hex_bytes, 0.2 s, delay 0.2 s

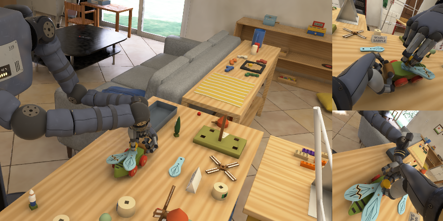R -43 686 952, -1 100 1, 4 -1 100, 24, tips 15 27 124, 24 66 125, 6 66 125, -10 43 56, -22 42 51. L -20 753 1002, -35 60 -72, -90 0 44, 26, tips 16 -21 107, 17 -78 109, 6 -45 62, -10 -43 56, -22 -42 51. Camera 781, 6 49 87, 99 -11 0

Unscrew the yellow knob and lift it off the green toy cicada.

7FB8038047F88038DEBC07F876D821808854813800848814800800800800800800800800800800800800E39800800800800800800800800800800800800800800800
